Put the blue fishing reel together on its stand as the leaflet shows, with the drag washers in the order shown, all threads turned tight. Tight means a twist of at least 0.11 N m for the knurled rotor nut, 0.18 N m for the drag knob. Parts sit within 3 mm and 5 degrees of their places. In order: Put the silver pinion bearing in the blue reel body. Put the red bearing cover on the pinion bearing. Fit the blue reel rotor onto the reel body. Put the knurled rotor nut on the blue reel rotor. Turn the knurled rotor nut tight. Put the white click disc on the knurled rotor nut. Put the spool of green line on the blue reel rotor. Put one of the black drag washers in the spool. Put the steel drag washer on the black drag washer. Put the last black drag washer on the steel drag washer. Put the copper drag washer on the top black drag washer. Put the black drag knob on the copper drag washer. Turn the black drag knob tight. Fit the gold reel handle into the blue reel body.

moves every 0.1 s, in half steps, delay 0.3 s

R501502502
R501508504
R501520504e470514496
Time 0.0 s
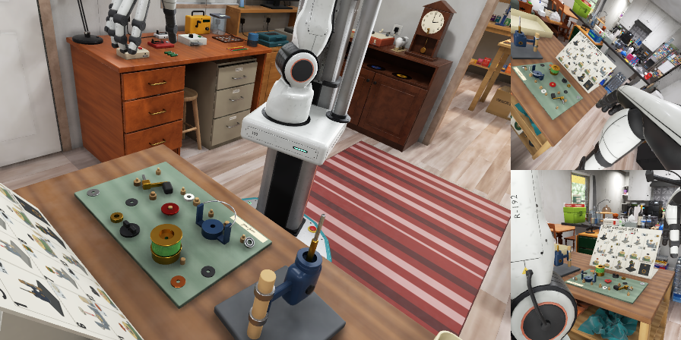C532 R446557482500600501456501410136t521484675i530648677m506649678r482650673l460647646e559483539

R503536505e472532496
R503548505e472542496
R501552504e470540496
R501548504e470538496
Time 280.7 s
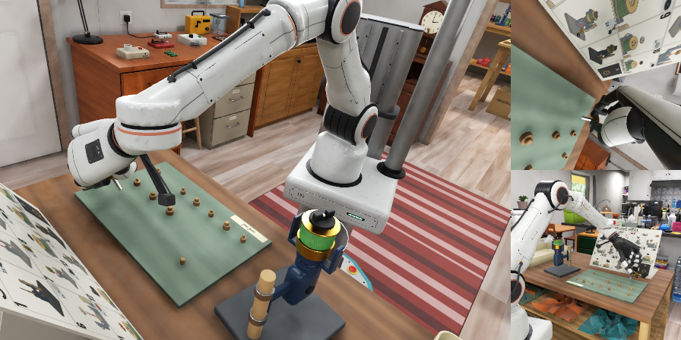C532 R446607411505557582408534482000t529577668i534609679m509562606r486558594l469555584e543518437

R505506505511488489500
R502512507506494493500
R502516509503498497500
R502514507
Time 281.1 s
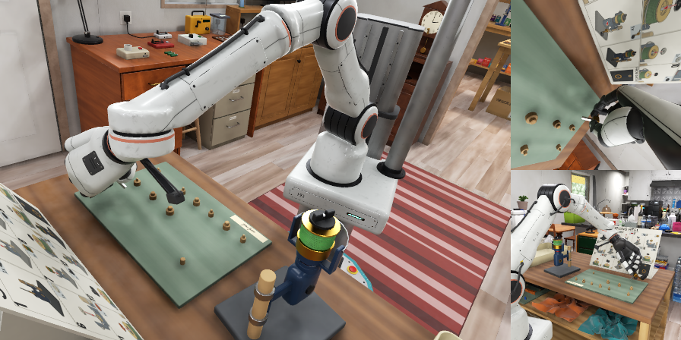C532 R446607412501546589417550476000t529577668i535609679m509562606r486558594l469555584e541520435

hold
hold
hold
hold
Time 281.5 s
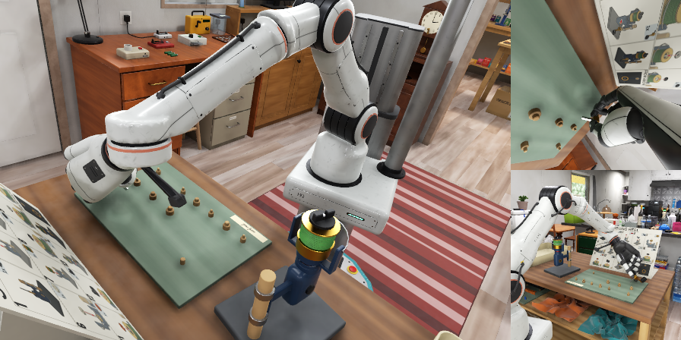C532 R445610413500542591420554475000t529577668i535609679m509562606r486558594l469555584e540522435

R501500502498502501500
R501504502498508501500
R501506502497512503500
R500508500497512503500
R502506501499508502500
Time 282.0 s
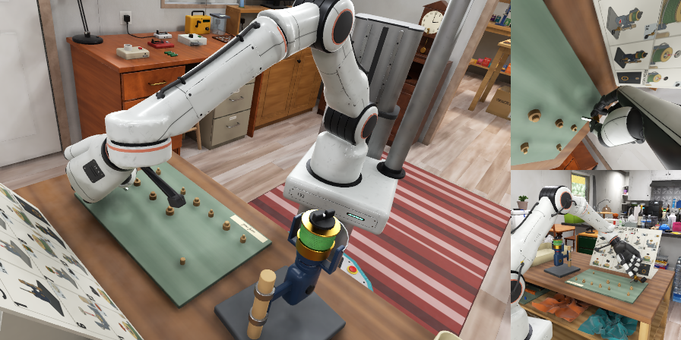C532 R445610413501543590419553475000t529577668i535609679m509562606r486558594l469555584e540521435

R504506501
R504506501
R503506503
R503508503
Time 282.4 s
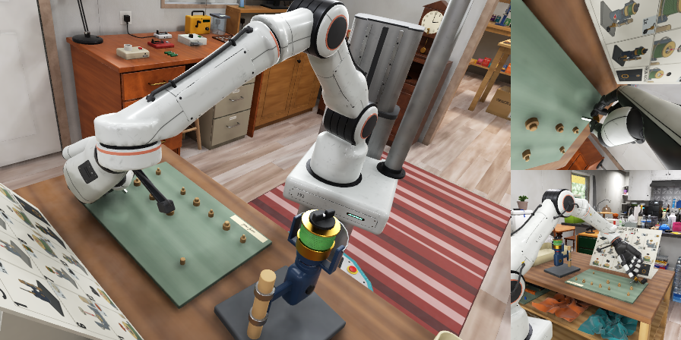C532 R445611413507544589417552481000t529577668i535609679m509562606r486558594l469555584e538524433

R503508503
R504508501
R503500503
hold
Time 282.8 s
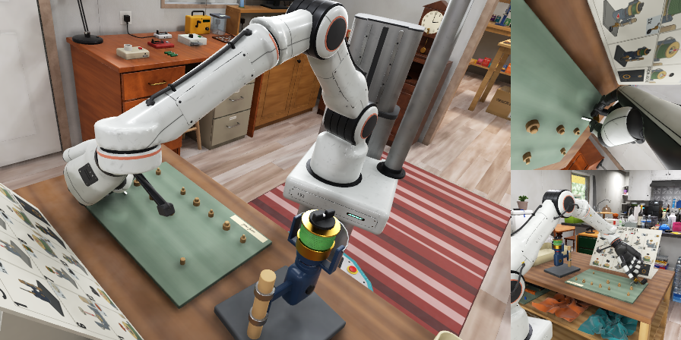C532 R445613413507544589417552481000t530577669i534609679m509562606r486558594l469555584e538525433

hold
R504500501
hold
hold
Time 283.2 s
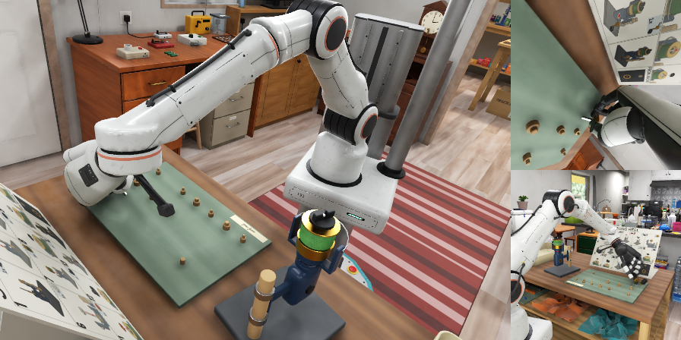C532 R445613413507544589417552481000t530576669i534609679m509562606r486558594l469555584e538525433

Rt501490504i500504500
Rt502482507i500507500
Rt504477509i501510500
Rt501491504i500505500
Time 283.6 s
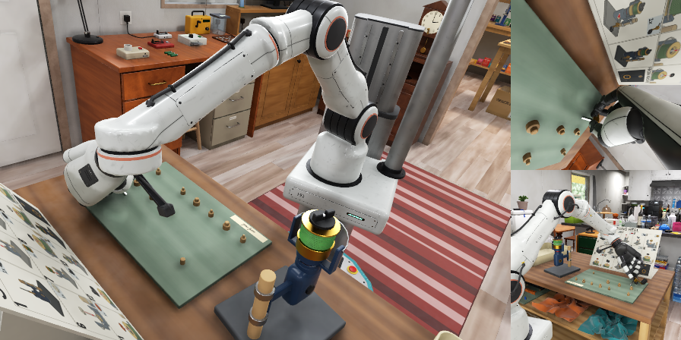C532 R445613413507544589417552481000t530576669i534609679m509562606r486558594l469555584e538525433

Rt499505498i500501500
Rt498511496i500498500
Rt499509497i500497500
Ri499495500
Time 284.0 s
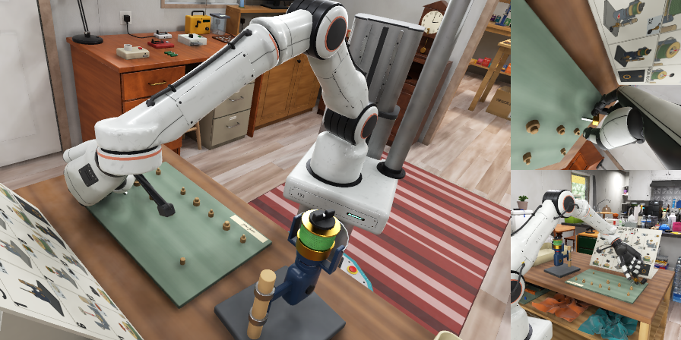C532 R445613413507544589417552481011t532557677i534615679m509562606r486558594l469555584e538525433

Rt499502499i499498500
Rt498500500i498502500
hold
hold
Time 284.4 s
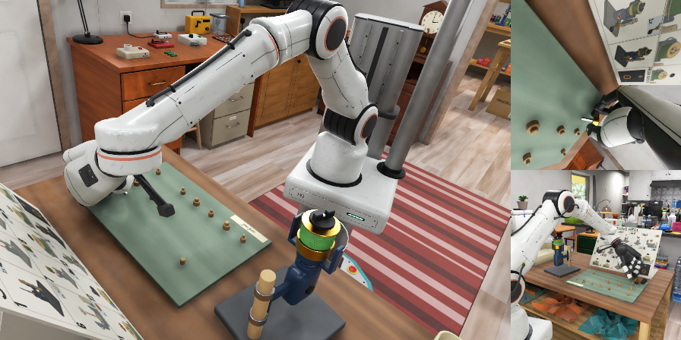C532 R445613413507544589417552481000t531567673i533611679m509562606r486558594l469555584e538525433

hold
hold
R504500495
R504498487
R504496476
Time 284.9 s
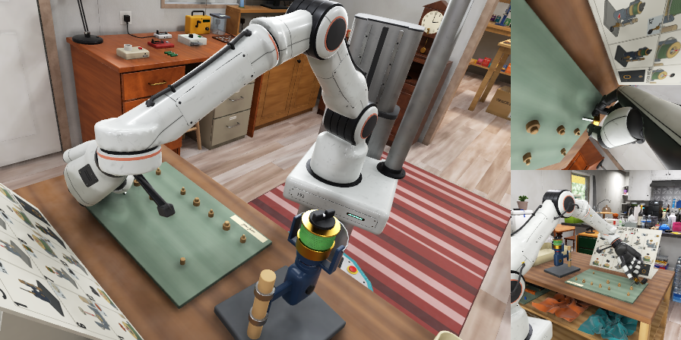C532 R445613413507544589417552481000t529567673i532614679m509562606r486558594l469555584e538525433

R504492472
R503476476
R503462482
R503458488
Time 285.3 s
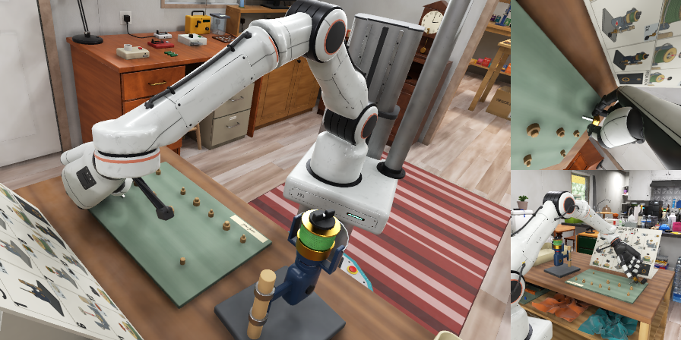C532 R445612410507544589417552481000t529567673i532614679m509562606r486558594l469555584e537526431

R504464493
R505478497i499501500
Rt500499500
R503500503
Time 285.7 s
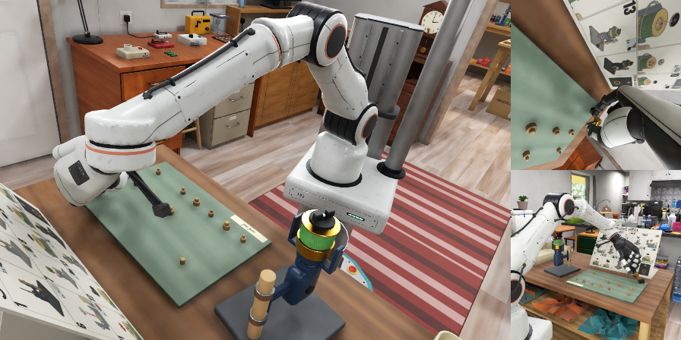C532 R445606405507544589417552481000t529567673i532614679m509562606r486558594l469555584e538527430

Ri499500500
R503500503498500499500t498481502i491500499
R503500505494496498500t495467497i491494492
R502500507490492497500t495471487i494490484
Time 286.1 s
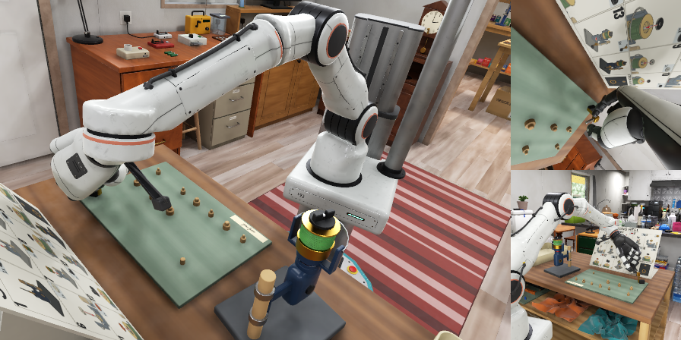C532 R445603404507544589417552481001t529566673i531615679m509562606r486558594l469555584e538527430

R502500507485490496500t496482480i500488480
R500500508481486493500i502490487
R497498510477482492500t500500493i502492494
R497498512474480491500t501506499i501498499
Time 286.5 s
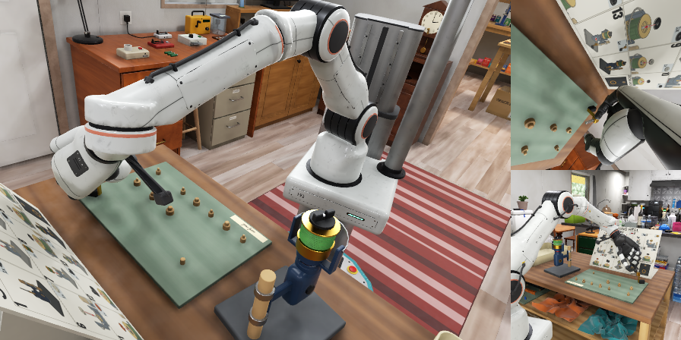C532 R444603405505547588418552477024t525539670i522607670m509562606r486558594l469555584e539525432

R499498512472478490500t500504500i500499500
R498498514470478490500t500506499i500495499m500500497r500500498l501501498
R498498514470480490500t500500499i500499500m499500500r500499500l501500500
R496498513470480490500t501504499i501496499m500500498r500500498l501500499
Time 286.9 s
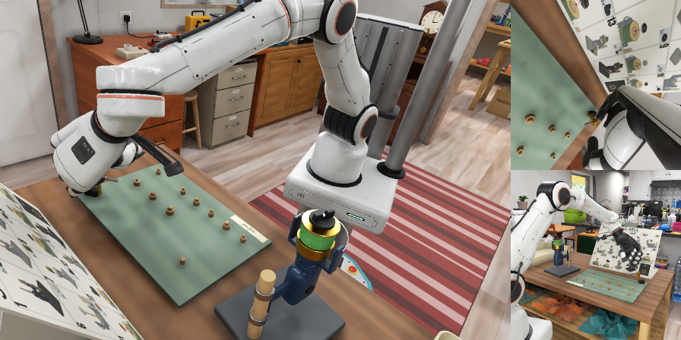C532 R443604406498560580426553459023t524535655i524596656m509562605r486558594l469555584e542517440

R496500513472480490500t501499501i500501501m500500502r500500501l500500501
R496500513472480490500t500501500i500498499m500500501
R496500513472480490500t500499501i499501501
R494500515470480490500i500501500
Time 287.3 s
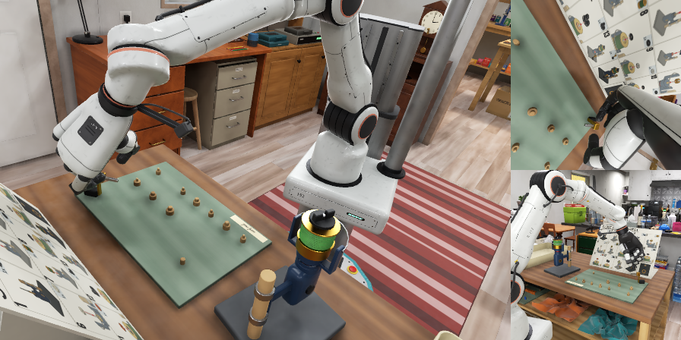C532 R442605407492575566439548437018t524539654i524594656m509562604r486557593l470555584e547510450

R494502515470480488500
R493502517472478488500
R494502515472478488500
R494504515472480488500
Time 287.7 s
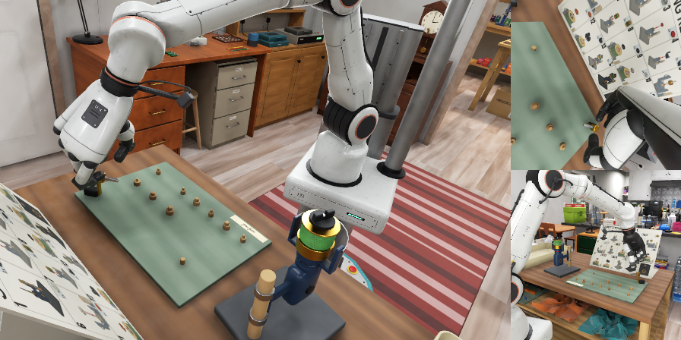C532 R440606409490587548454538420017t524539655i524594657m509562605r486557593l470556584e548507457

R494506515472480488500
R496506515472480488500
R496506513472480488500
R495506511472480488500
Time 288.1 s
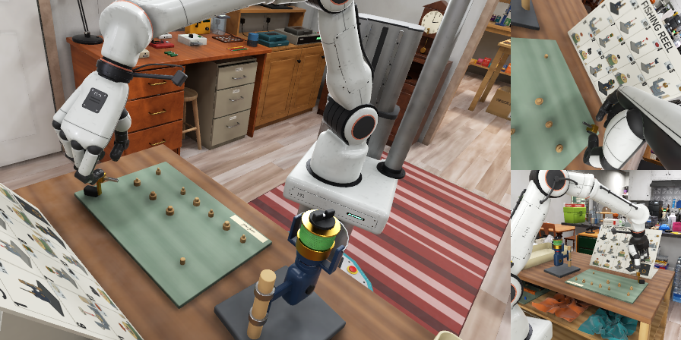C532 R438606410491595528471525408018t524539655i524595656m509562605r486557593l470556584e545508462

R495506509475482491500
R497508510479486492500
R500516508487492494500
R498524508495496496500
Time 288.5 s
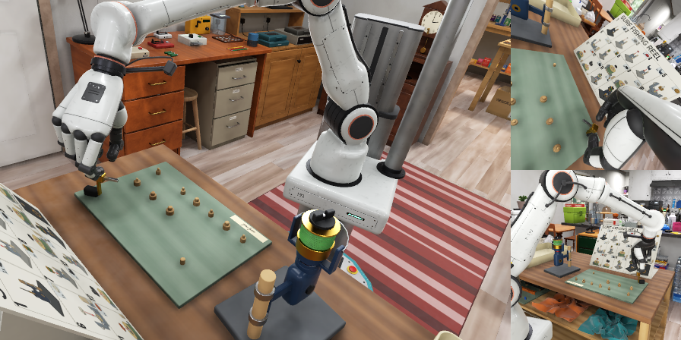C532 R437608412496600508487507401018t524539655i525595656m509562605r486557593l470556584e538511466

R501516504
hold
hold
R504500501
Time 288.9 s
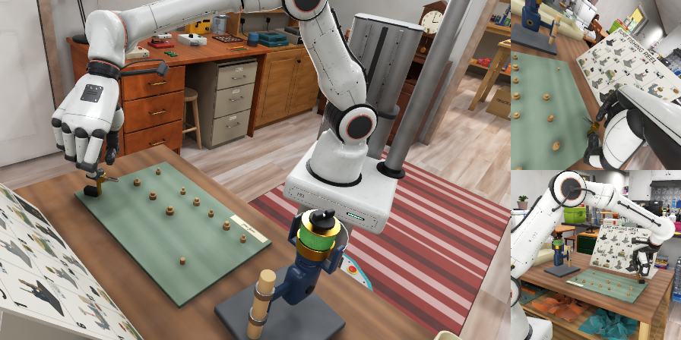C532 R436611412500600498495498400018t524539655i525594656m509562605r486557593l470556584e532514468

hold
Ri499500501
hold
hold
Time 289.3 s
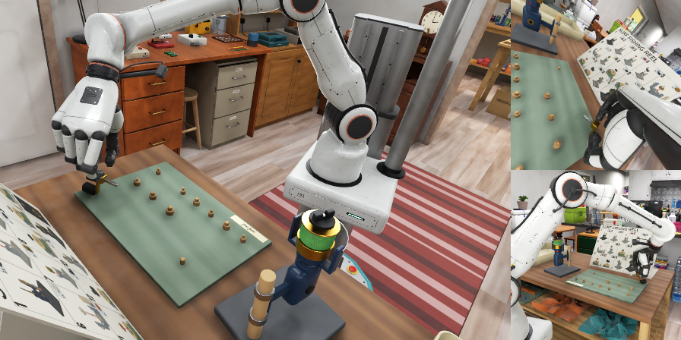C532 R436612413500600498495498400018t524539655i525594656m509562605r486557593l470556584e532515468

R497492489
R492482477
R490474468
R490472468i500500499
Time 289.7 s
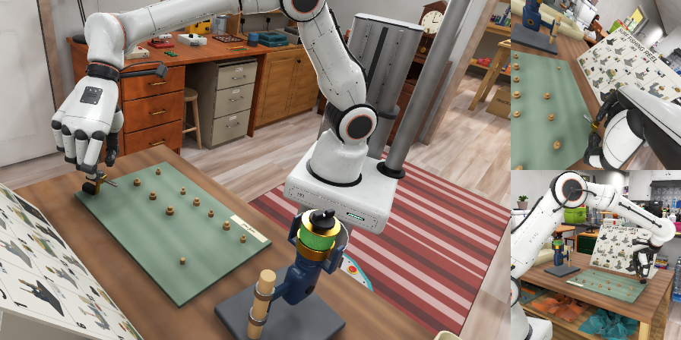C532 R436611412500600498495498400018t524539655i524594657m509562605r486557593l470556584e532515468

R491476473
R493482481
R499490489
hold
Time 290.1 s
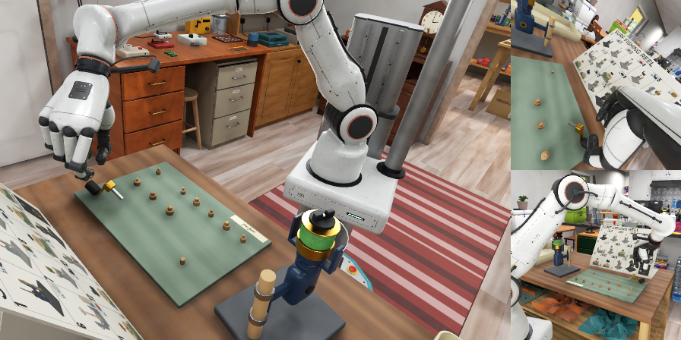C532 R433607406501600498495498400018t524539655i524595657m509562605r486557593l470556584e530516465

hold
hold
hold
R509502505500506500500
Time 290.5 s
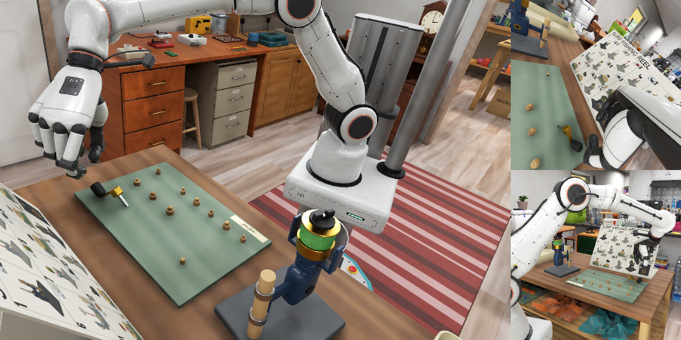C532 R432604403500600498495498400018t524539655i524595656m509562605r486557593l470556584e529517464

R514504508500512500500
R522506510500516500500
R526508511500520500500
R528510510499524502500
R530512510499524502500
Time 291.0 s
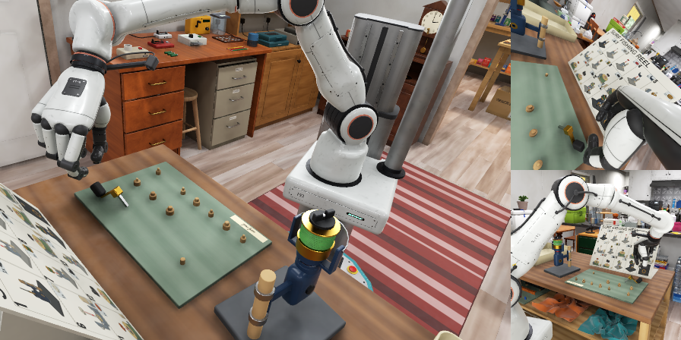C532 R433605404501600498490498401018t524539655i524595656m509562605r486557593l470556584e531516465

R526512511500522500500
R518514509500520500500
R513518506
R512522503
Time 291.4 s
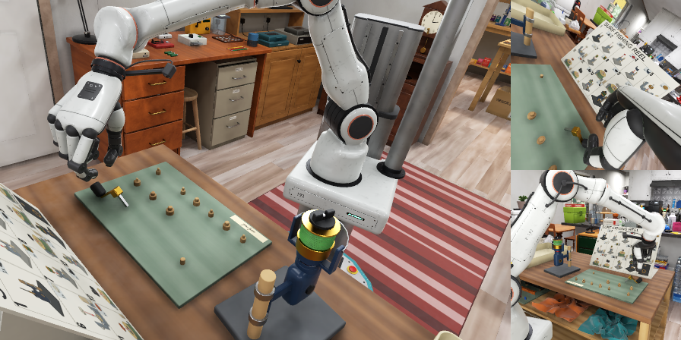C532 R438607406500600497474498404018t524539655i524595656m509562605r486557593l470556584e540510467

R509516505502500501500
hold
hold
hold
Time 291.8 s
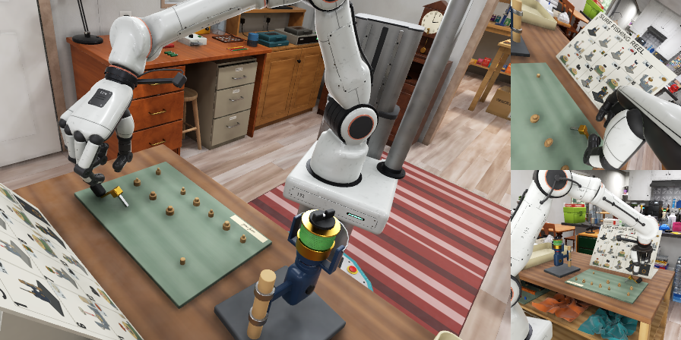C532 R440611407500600497465498406018t524539655i524595656m509562605r486557593l470556584e543508467

hold
R507506498
R511514497499498502500
R516524496499496502500
R516526496
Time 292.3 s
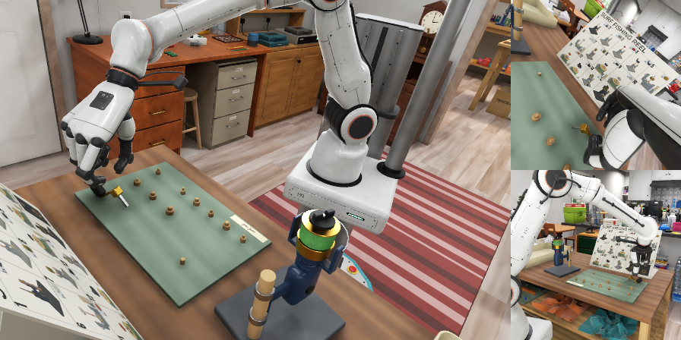C532 R441612407500600498465498406018t524539655i524595656m509562605r486557593l470556584e543508467

R513526497
R508526500
R504520501
R504514501
